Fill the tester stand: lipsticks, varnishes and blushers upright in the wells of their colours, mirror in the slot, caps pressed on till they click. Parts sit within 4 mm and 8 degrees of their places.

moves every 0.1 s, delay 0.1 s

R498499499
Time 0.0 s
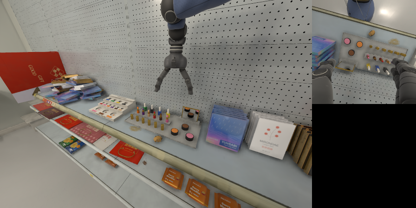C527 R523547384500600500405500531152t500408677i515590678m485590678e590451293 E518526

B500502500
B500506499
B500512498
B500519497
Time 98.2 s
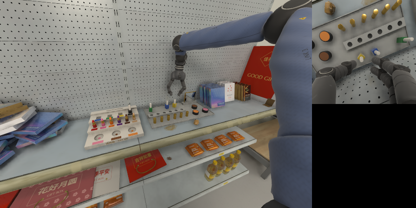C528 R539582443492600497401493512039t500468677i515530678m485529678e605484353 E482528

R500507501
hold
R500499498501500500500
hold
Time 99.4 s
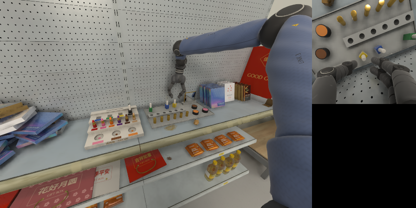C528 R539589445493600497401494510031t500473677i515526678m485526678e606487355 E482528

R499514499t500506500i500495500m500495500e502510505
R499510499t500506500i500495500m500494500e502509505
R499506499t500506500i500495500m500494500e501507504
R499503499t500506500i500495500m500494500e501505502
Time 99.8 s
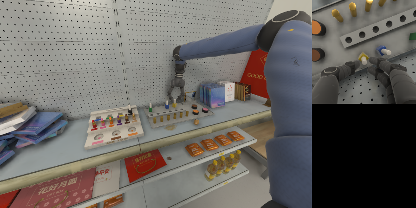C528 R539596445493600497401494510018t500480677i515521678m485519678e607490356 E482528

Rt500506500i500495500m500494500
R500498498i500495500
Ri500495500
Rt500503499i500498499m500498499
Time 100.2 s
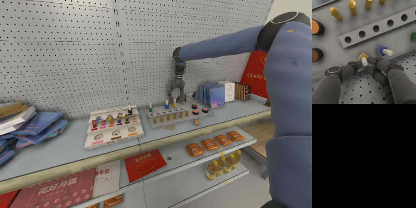C528 R539596445493600497401493510007t500485677i515517678m485513678e607490356 E482528

Rt500506497i500496498m500496498
Rt500509496i500495498m500495498
R499496499t500507497i500495498
R499493499t500508497i500493497m500496499
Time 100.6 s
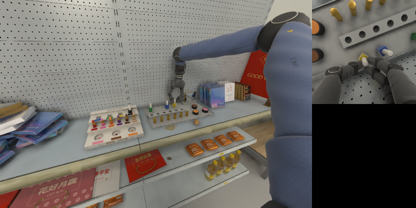C528 R539596445493600497401493510003t500487676i515517678m485509677e607490356 E482528

R499489498t500507497i500492497
R499487498i500491497
R499489499
R499492499t500506498
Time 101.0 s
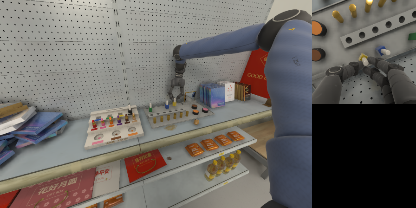C528 R539592445493600497401493510001t500488676i515517678m485506676e607488355 E482528

R500495499t500505498
hold
Ri500493498m500501500
Rt500504498
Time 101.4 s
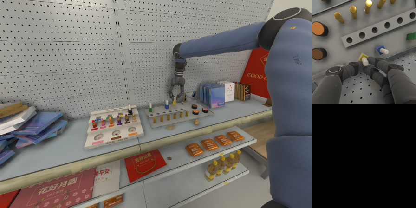C528 R539591445493600497401493510001t500488676i515517678m485506676e606488355 E482528

R499497498t500505498i500492497
R499492497t500507497i500490496m500499499
R498485496500498500500m500498499
R495473492500496500500e494488494
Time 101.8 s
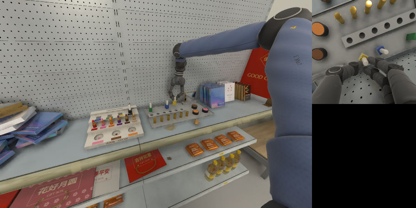C529 R539590444493600497401493510001t500488676i515517678m485507676e606486354 E482528

R489463487500494500500e490481492
R480458481499492500500e486479491
R471459478499490500500e481479493
R464465476499489500500e478481494
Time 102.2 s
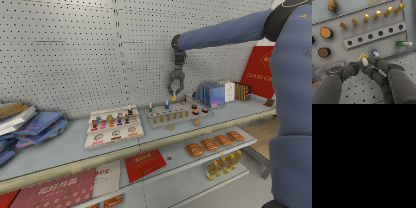C528 R533575439493600497400493500001t500488676i515517678m485505675e602477349 E482528

R459470475499489500500e476483496
R456475474498490500500e474485498
R454479474498490500500e474488500
R453484474499490501500e474490501
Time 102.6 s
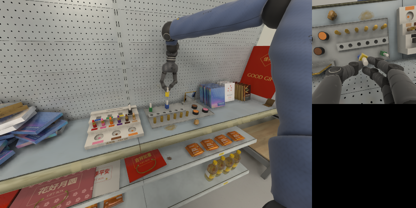C528 R516563429494600494401493485001t500488676i515517678m485505675e592470347 E482528

R452486475499490501500e473491501
R452489475499490500500e471492502
R450491475499490500500e470494504
R449494475499490501500e470496504
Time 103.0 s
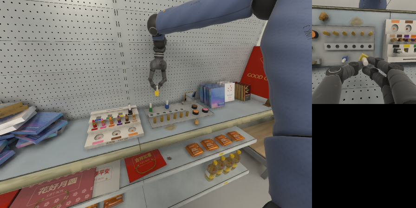C528 R496558418495600493405493470001t500488676i515517678m485505675e580465347 E482528

R450496476499490501500e469497504
R450498476499489501500e467499505
R450500477499489501500e467500506
R449503478499489501500e465502506
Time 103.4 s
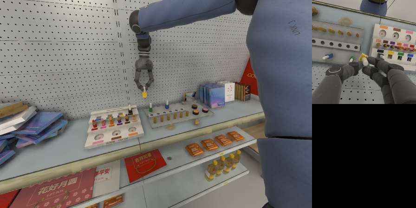C528 R475557408496599490411492456001t500488676i515517678m485505675e566463348 E482528

R449506479499490501500e464503507
R450511480499489501500e463506507
R451514481499489501500e463508508
R455519485499489501500e465512509
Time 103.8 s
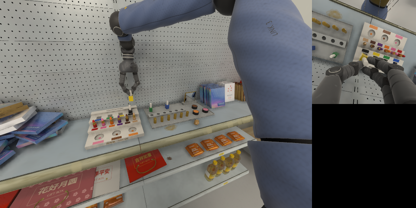C528 R454561400497599488419491442001t500488676i515517678m485505675e550464349 E482528

R463522490499489501500e469513510
R474525496500491501500
R485524500500493501500
R494522501i500489496
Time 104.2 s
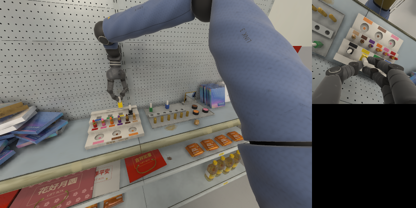C528 R440572397499599487428490431001t500488676i515517678m485505675e539469353 E482528

R498520500
R499514498
R499509498
hold
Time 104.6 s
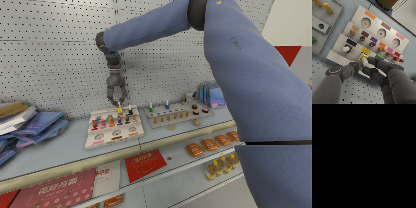C528 R439580397498599487430489429000t500488676i515517678m485505675e539473356 E482528

hold
hold
hold
hold
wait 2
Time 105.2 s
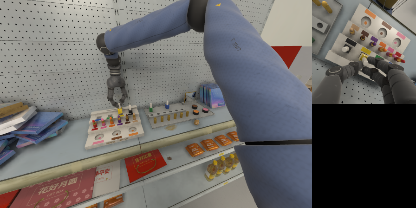C528 R439580397498599487430489429000t500488676i515517678m485505675e540473356 E482528

R500500498
R500502498501500500500
R499504498
R499503498
R499503498
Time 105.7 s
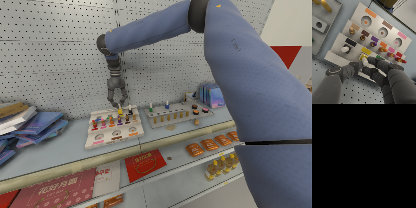C528 R439582397498599487430490429000t500488676i515517678m485505675e540474357 E482528

R499504498
R500505498
R500504499
R499504499
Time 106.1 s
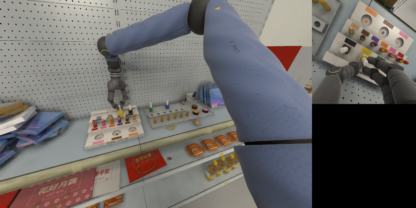C528 R439584397498599487430490429000t500488676i515517678m485505675e540475358 E482528

R499504499
R499503498
R500501498
Re496499499
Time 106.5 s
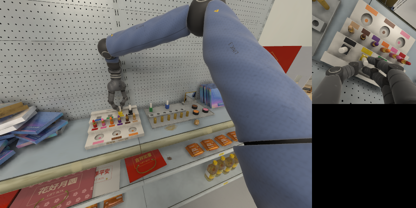C528 R439586397498599487430490429000t500488676i515517678m485505675e541476359 E482528

hold
hold
R499498499t500503499i500494498
Rt500501500i500499500
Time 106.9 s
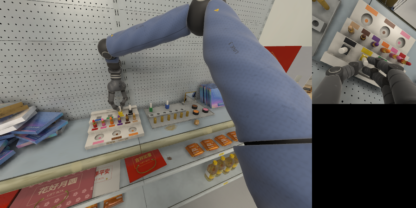C528 R439586397498599487430490429001t500488676i515517678m485505675e540476358 E482528

R499497499t500498500i500502500m500502500
R500496498t500497500i500503500m500503500
R500492497501501499500t500496499i500504499m500505500
R502486496501503499500t500491500i500507500m500511502
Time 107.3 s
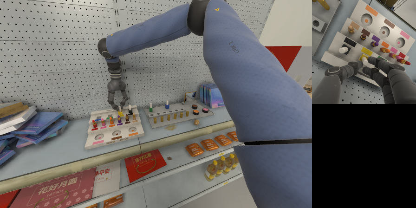C528 R439585397498599488430490430006t500485676i515520678m485508675e540475358 E482528

R508475496500507500500t500484500i500514500m500520502
R516466498500511500500i500510500m500518502e518487491
R527464504501514500500i500505500m500513501
R535468510501516499500m500507501
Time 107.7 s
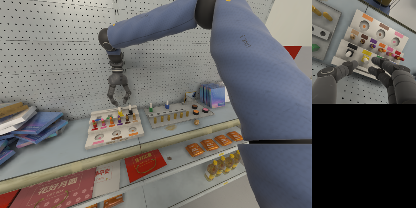C528 R446572397496599489420491441036t500470676i515531678m485527677e549469354 E482528

R540476516501518499500
R542483520501519499500e533498497
R544490522501518499500e532501499
R544495524501518499500e531505501
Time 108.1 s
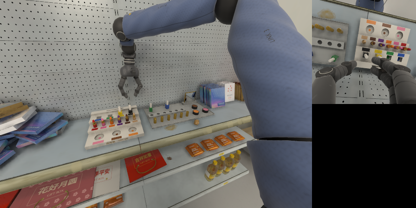C528 R464565406494600492407492464039t500469676i515530678m485530678e564468353 E482528

R543501526501518499500e530510504
R541507527501518499500e527513506
R538515527502518499500e525516508
R533521526502517499500e522518510
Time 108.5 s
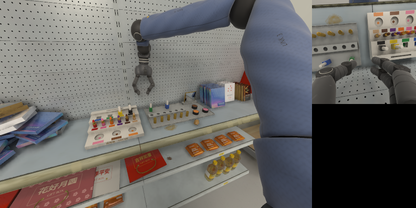C528 R482568418493600495401492490039t500469676i515530678m485530678e577473354 E482528

R525526522501514499500
R516527518501512499500
R507525513502509499500
R502520507501506500500
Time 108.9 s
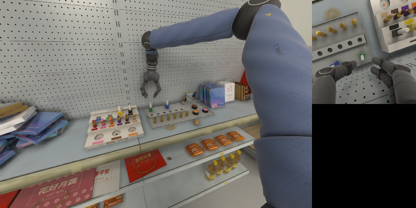C529 R490580427493600497401493508039t500469676i515530678m485530678e581480359 E482528

R500513502501503500500
R500508499
R499503498
hold
